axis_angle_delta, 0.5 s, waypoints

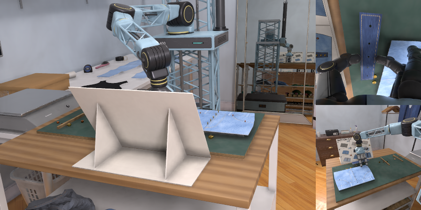R 838 240 48, -11 0 -99, -99 -2 11, 37, tips 0 -32 158, 30 111 167, 0 28 160, -30 112 167. Base. Camera 1952 777 520, -86 -43 -29, -43 90 -7

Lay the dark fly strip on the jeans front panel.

position: -3.3 2.4 2.9; rotation: 0.00 -0.01 -1.00 13.6; gripper: 2.2; thumb: 0.0 0.2 -0.1; index: 0.0 0.0 0.0; middle: 0.0 -0.3 -0.1; ring: 0.0 0.4 -0.3
base: 0.0 0.0 0.0
